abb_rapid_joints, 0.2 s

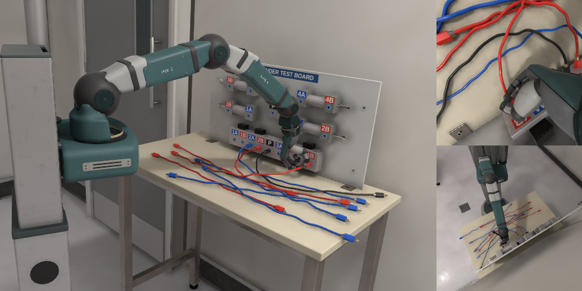R joints -7 66 61 37 -125, 765 48 892, 62 -42 -66, -33 62 -71, 0, tips 19 35 106, 19 50 107, 7 44 66. Torso joints 705. Base. Camera -112 -1030 1396, 42 85 -31, 90 -43 5
MoveAbsJ [-6.9,65.8,60.5,36.6,-124.8], vmax, fine, tool0;
g_MoveTo 0.0;
Set_thumb [19.2,35.1,105.5];
Set_index [19.4,50.0,107.5];
Set_middle [6.9,44.0,65.7];
Set_torso [704.6];
Set_base [0.0,0.0,0.0];

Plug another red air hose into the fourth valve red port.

MoveAbsJ [-7.3,68.8,54.6,39.4,-124.7], vmax, fine, tool0;
g_MoveTo 0.4;
Set_thumb [21.1,59.1,89.6];
Set_index [24.4,28.1,88.6];
Set_middle [6.8,44.0,63.6];
